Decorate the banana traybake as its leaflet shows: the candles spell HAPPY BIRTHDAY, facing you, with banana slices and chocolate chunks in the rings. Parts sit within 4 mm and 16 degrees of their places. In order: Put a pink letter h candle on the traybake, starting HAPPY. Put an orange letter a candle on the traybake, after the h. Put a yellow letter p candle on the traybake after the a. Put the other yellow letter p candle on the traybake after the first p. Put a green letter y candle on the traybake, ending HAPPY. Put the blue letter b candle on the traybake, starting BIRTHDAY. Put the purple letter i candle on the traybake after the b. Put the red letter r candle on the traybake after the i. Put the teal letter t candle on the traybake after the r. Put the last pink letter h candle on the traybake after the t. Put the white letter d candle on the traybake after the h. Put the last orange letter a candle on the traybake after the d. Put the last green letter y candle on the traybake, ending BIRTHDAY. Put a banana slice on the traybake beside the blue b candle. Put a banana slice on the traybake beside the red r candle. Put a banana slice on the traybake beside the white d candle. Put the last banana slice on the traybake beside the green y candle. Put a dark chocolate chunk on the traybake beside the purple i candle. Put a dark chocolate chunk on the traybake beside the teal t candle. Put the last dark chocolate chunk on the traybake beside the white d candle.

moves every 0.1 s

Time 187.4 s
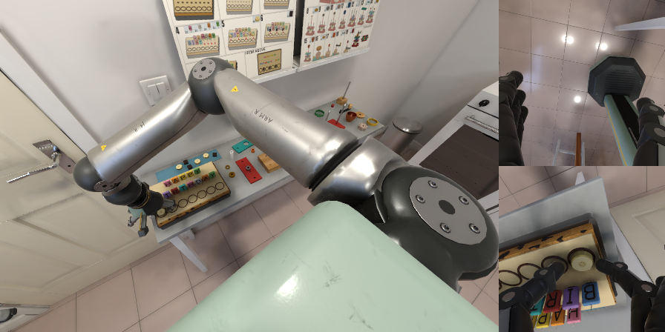C551 R418645321494597522404500473035t500470644i523593636m500524647r477593636e481540334 L375599240501600500580499560126t500576645i523426647m500426647r477426647e379503169 E463551

R500471520501500501500i500507495r500507495
R500471539501499500500i500507495r500507495e514480508
R500479552501498501500i500505496m500501500r500505496e516485510
R500490559502498501500t500501500r500503498
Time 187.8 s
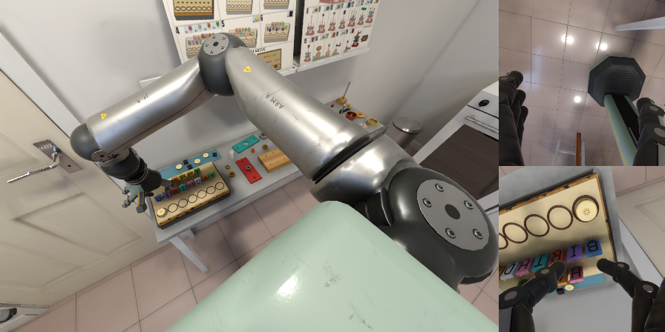C551 R418634336493597523404500471036t500472645i523601630m500525647r477601631e487532338 L375599240501600500580499560126t500576645i523426647m500426647r477426647e379503169 E463551

R499498560502497501500i500501499
R499502561502497501500i500503497
R499508559503497501500r500501499
R500515558503497501500e496515501
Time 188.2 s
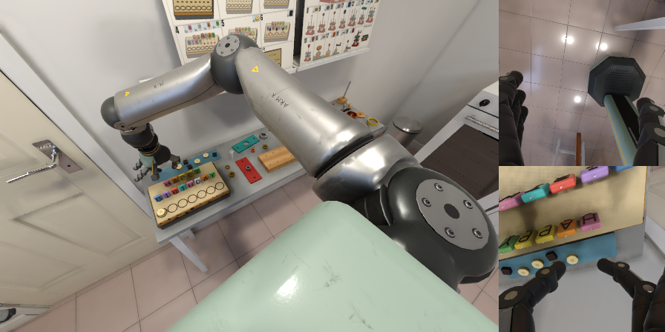C551 R417635362491596525406500467036t500472645i523600631m500526647r477601631e491535341 L375599240501600500580499560126t500576645i523426647m500426647r477426647e379503169 E463551

R500526551
R500534542502498501500
R501534525
R501526509
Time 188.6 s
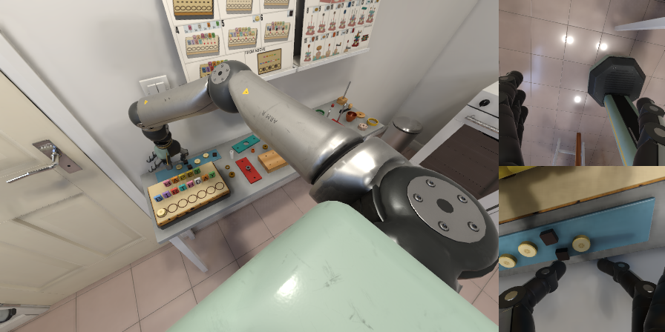C551 R416648380490596526407500464036t500472645i523600631m500526647r477601630e488546340 L375599239501600500580499560126t500576645i523426647m500426647r477426647e379503169 E463551

R501514501
R501504499
hold
hold
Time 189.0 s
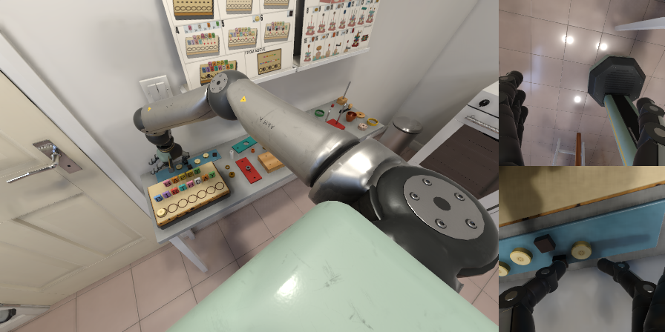C551 R416652381490596527407500464036t500472645i523600631m500526647r477601630e487549340 L375599239501600500580499560126t500576645i523426647m500426647r477426647e379503169 E463551

R501506499
R501512499t500502500i500502498m500498500r500501499
R501513499t500506500m500495500
R501509499m500495500
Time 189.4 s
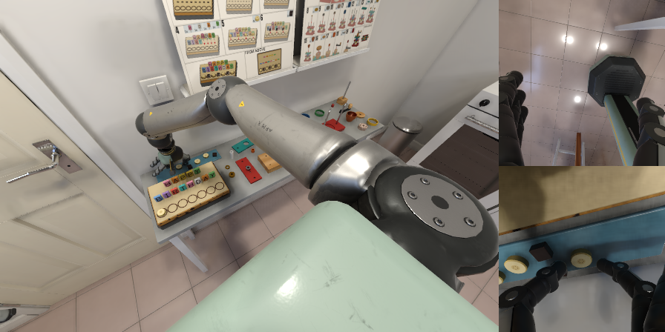C551 R416656381490596527407500465032t500474645i523600632m500524647r477601631e486552339 L375599239501600500580499560126t500576645i523426647m500426647r477426647e379503169 E463551

R502505499t500506500m500495500
R502501500t500503499m500496499
Rt500503499i500501499m500496499r500499500
Rt500503499i500499500m500496499r500498501
